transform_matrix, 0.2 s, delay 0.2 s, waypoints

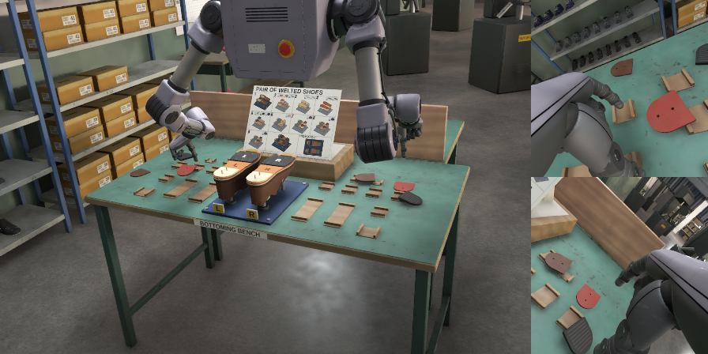R 306 -288 220, 16 0 -99, 97 19 15, 55, tips 15 -2 125, 25 94 126, 5 44 74, -11 40 66, -27 38 59. L 262 609 88, 19 1 -98, 22 -98 3, 57, tips 15 2 125, 25 -95 126, 5 -44 74, -11 -40 66, -27 -37 60. Base. Camera -1314 -628 837, 81 44 -40, 45 -89 -7
right matrix: -0.183 0.971 0.156 0.306 0.983 0.185 0.000 -0.288 -0.029 0.153 -0.988 0.220; gripper: 0.055; thumb: 0.015 -0.002 0.125; index: 0.025 0.094 0.126; middle: 0.005 0.044 0.074; ring: -0.011 0.040 0.066; little: -0.027 0.038 0.059
left matrix: 0.958 0.217 0.188 0.262 0.219 -0.976 0.014 0.609 0.186 0.027 -0.982 0.088; gripper: 0.057; thumb: 0.015 0.002 0.125; index: 0.025 -0.095 0.126; middle: 0.005 -0.044 0.074; ring: -0.011 -0.040 0.066; little: -0.027 -0.037 0.060
base: 0.000 0.000 0.000

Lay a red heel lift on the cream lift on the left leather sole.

right matrix: -0.189 0.970 0.155 0.306 0.981 0.192 -0.002 -0.289 -0.031 0.152 -0.988 0.220; thumb: 0.015 -0.002 0.124; middle: 0.005 0.044 0.073
left matrix: 0.958 0.215 0.190 0.302 0.216 -0.976 0.019 0.657 0.189 0.023 -0.982 0.062; thumb: 0.015 0.003 0.125; middle: 0.005 -0.044 0.073; ring: -0.011 -0.040 0.065; little: -0.027 -0.037 0.059
